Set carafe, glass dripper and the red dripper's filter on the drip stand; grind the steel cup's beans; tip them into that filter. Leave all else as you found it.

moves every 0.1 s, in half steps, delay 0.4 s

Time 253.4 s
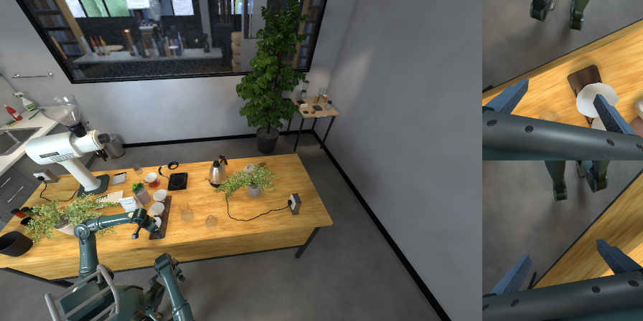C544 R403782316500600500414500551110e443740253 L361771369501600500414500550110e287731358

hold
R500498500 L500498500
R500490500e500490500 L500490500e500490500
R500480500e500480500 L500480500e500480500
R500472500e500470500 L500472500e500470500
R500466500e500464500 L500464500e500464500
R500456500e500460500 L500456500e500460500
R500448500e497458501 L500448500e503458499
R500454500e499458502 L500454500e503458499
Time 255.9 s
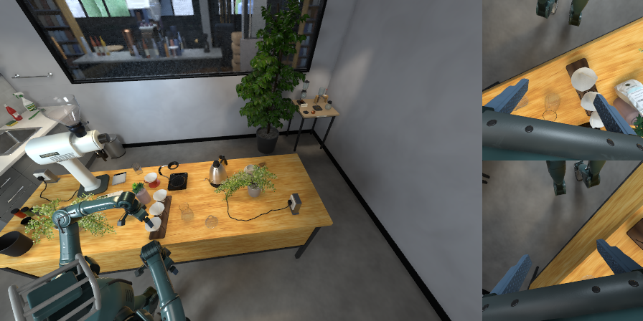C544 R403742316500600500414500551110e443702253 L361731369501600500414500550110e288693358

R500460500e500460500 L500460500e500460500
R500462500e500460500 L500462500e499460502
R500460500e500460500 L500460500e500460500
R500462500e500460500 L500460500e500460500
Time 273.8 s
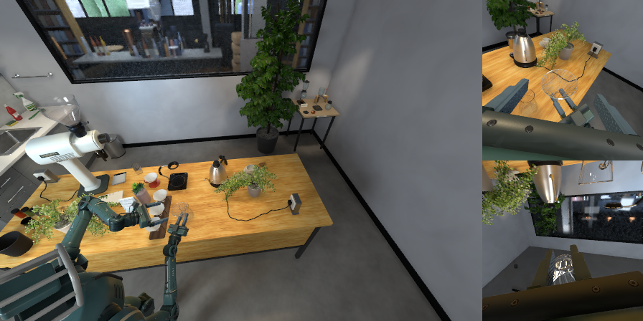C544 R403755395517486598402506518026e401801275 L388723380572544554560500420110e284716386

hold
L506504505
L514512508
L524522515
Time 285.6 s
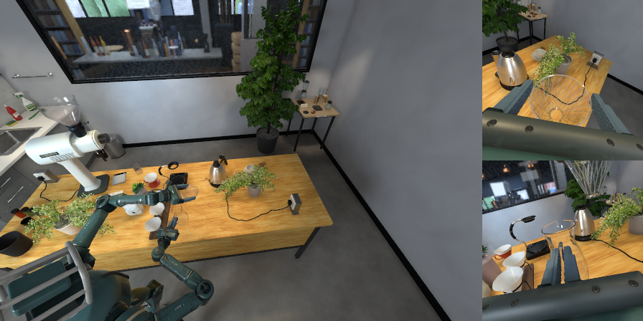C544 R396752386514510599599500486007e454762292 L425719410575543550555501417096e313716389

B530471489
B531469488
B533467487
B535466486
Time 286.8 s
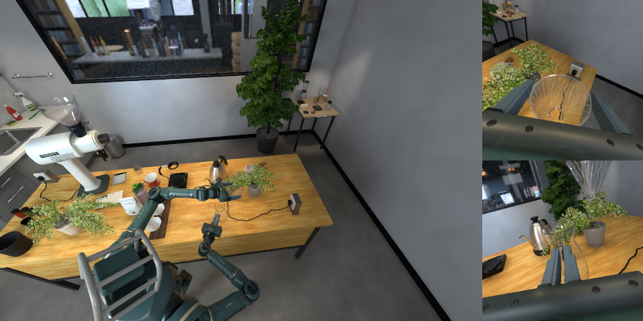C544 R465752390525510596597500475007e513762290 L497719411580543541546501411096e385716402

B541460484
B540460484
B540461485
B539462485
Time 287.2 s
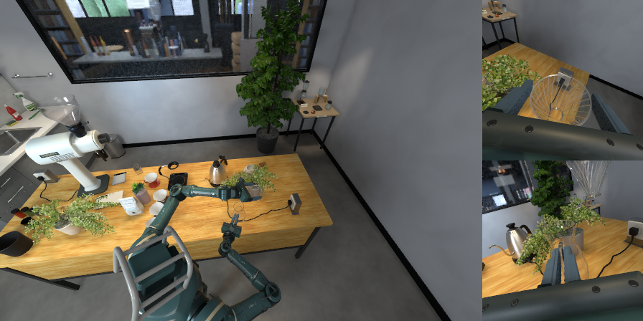C544 R492752389529510595596500471007e532762288 L524719410582543538542501409096e408716405

B538463486
B537463486
B536465486
B534467487
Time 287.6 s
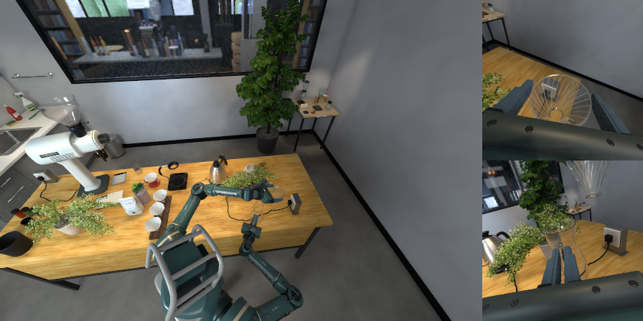C544 R525752387534510594594500466007e563762284 L558719406584543534537501407096e446716408

B532468488
B530470488
B529472488
B527474490
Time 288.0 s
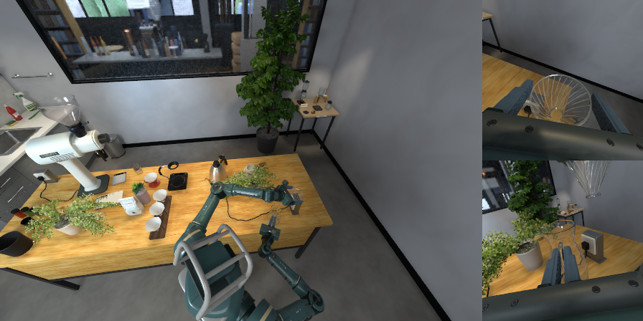C544 R552752384538510592593500462007e585762279 L586719401585543530533501406096e473716408

B524476491
B522479492
B519482492
B517484493
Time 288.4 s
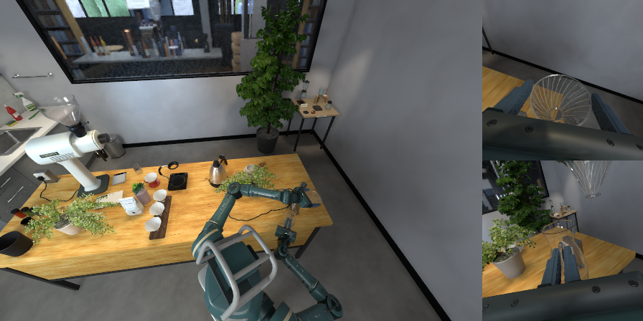C544 R574752381541510591591500459007e602762275 L608719397586543527529501404096e495716407

B514486495
B511489496
B508492497
B506495498
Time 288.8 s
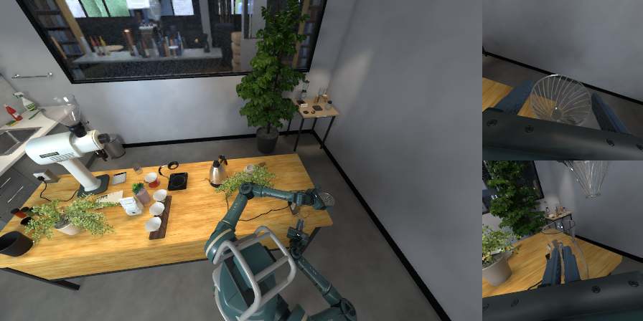C544 R587752378543510590590500457007e612762273 L622719394587543525527501404096e506716407

hold
B502499499
B506497498
B512494496
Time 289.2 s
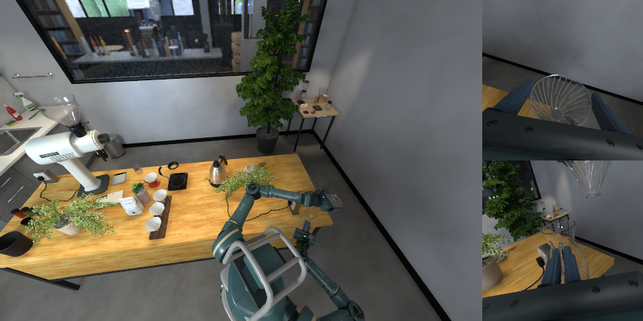C544 R596752377544510589590500456007e619762270 L630719391587543524526501403096e515716406

B519491494
B524488492
B530486490
B535484489
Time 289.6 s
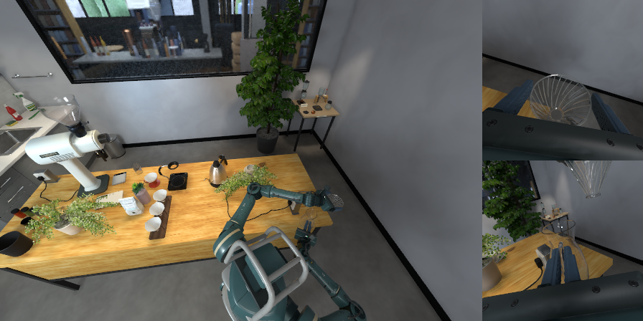C544 R597752377545510589589500455007e620762270 L632719391587543524526501403096e518716407

B539482488
B543479486
B548477484
B552475483
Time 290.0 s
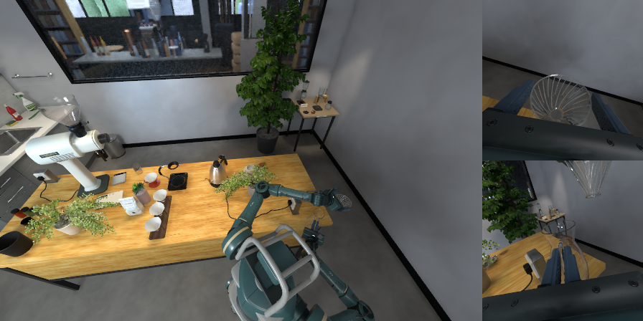C544 R610752377547510588588500453007e631762270 L645719391588543522523501403096e531716409

B555473482
B558472481
B561471480
B562470480
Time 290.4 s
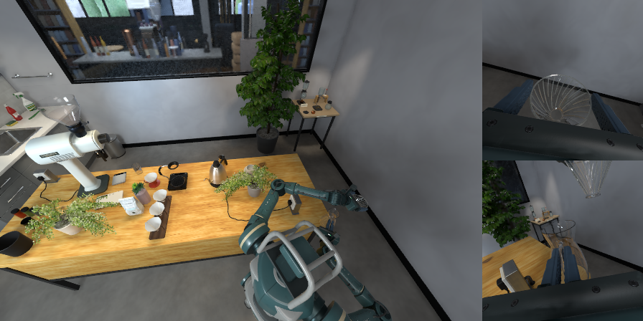C544 R634752378550510586586500449007e650762270 L670719390589543518519501402096e556716413

B564469480
B565468479
B565468478
B565468478
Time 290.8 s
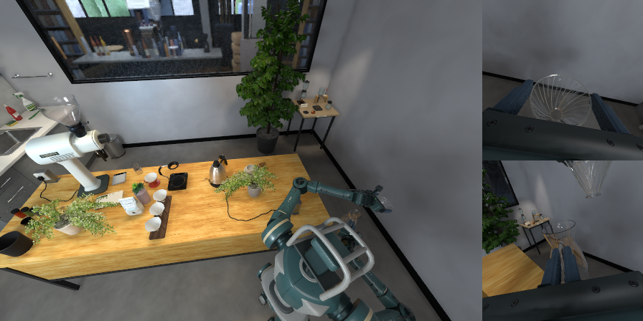C544 R671752376556510582583500444007e683762267 L708719386589543512513501401096e600716417

B565469479
B564469480
B562470480
B560471480
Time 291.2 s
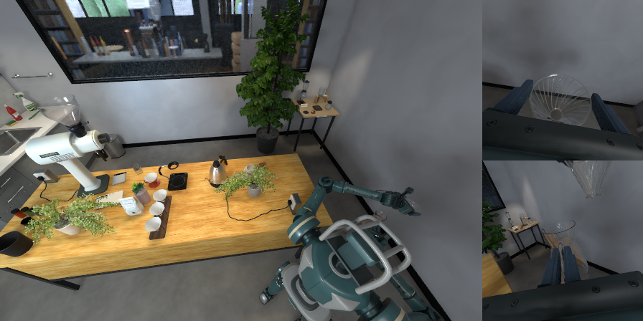C544 R703752373560510579580500439007e705762264 L740719381590543507507501400096e630716417

B558472481
B555474482
B551476484
B547478485
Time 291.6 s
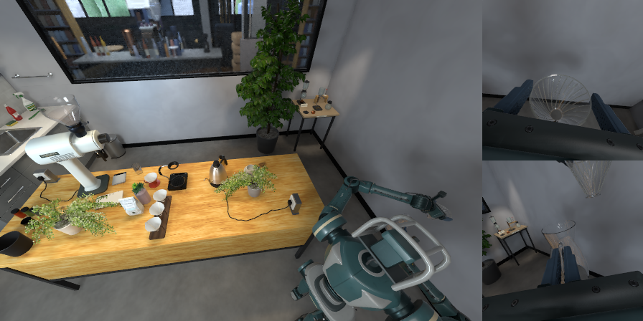C544 R743752367566510575575500434007e741762257 L780719372590543500500501400096e677716416

B543479486
B538481487
B533484489
B528487491
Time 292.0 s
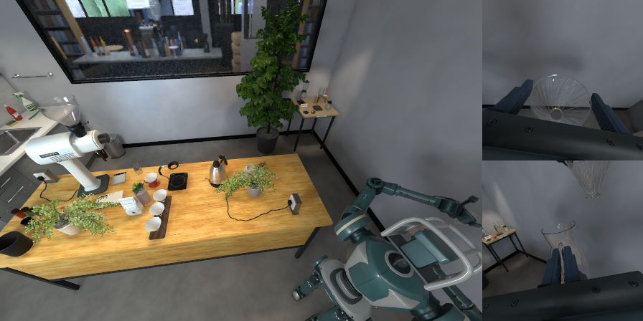C544 R772752360570510571571500430007e763762251 L810719363590543496495501400096e708716413

B523489493
B518492494
B512495496
B506498498
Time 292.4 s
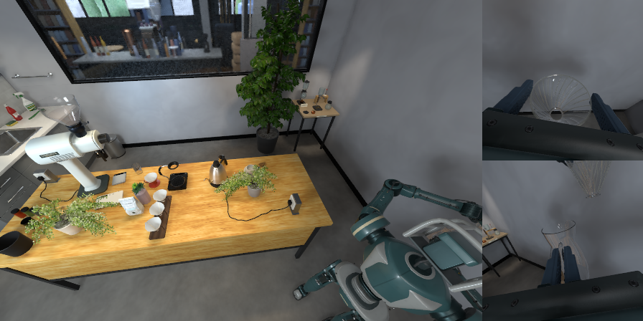C544 R792752354572510568569500427007e778762246 L830719356590543492491501400096e728716409

B505499503
B512501513
B524502527
B536503540
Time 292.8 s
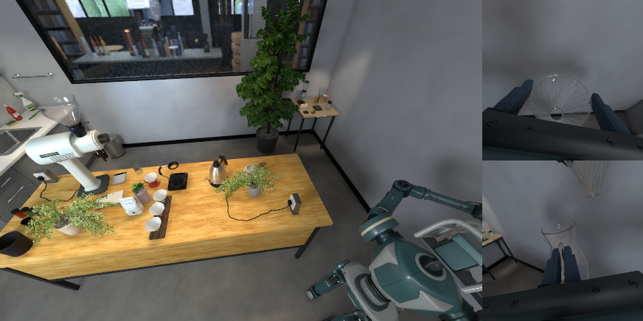C544 R800753352573510567568500426007e784762244 L838719353590543491490501401096e736716408

B546504550
B554506558
B560507565
B564507569
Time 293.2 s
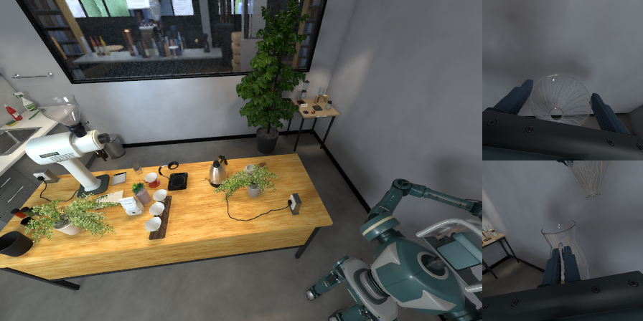C544 R803752361569510571572500430007e796762256 L841719364590543496495501400096e736716416

B565507570
B563507569
B559507565
B553506558
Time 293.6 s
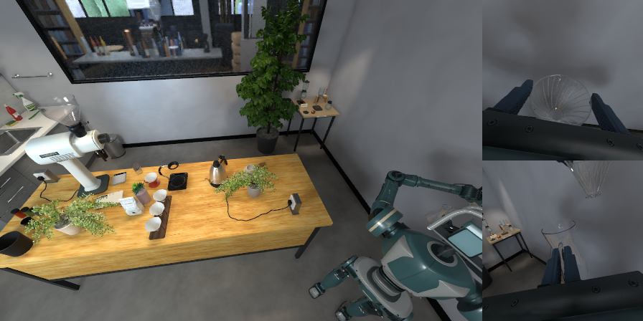C544 R811752388557510581582500442007e818762280 L848719397590543510511501401096e737716430

B545505549
B535504539
B524502527
B512501513
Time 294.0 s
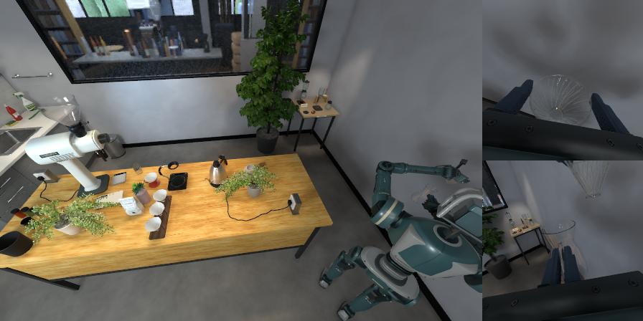C544 R815752430537510592593500463007e848762330 L849719447585543530533501406096e732716455

B506500507
B511499512
B523499525
B536499538
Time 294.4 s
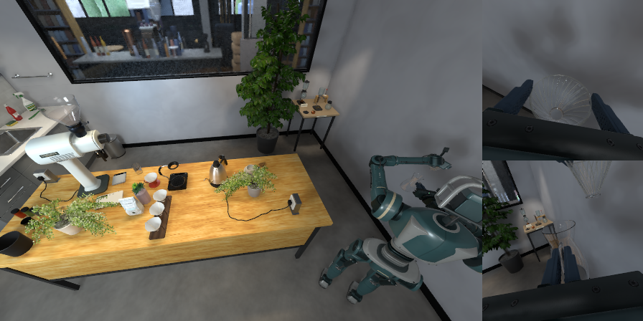C544 R813753449528511595596500472007e855762348 L845720469581543539543501410096e729716463

B546499549
B554499558
B560499564
B564500568
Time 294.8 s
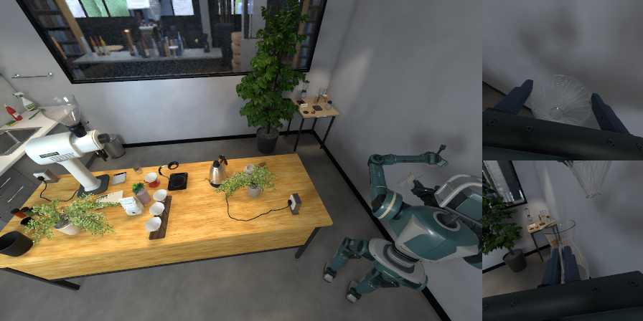C544 R812752457522510597597500478007e861762364 L842719480579543544548501412096e727715469

B565500569
B563500568
B560500565
B554500559
